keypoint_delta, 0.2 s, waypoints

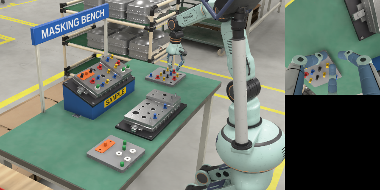R 200 803 1861, 0 100 -1, -100 0 -2, 28, tips 0 -21 146, 19 11 147, -19 11 147. Base. Camera 949, 2 46 89, 100 -4 0

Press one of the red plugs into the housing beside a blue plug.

R510506549505500503496500503t500500500i500500500m500500500 B500500500
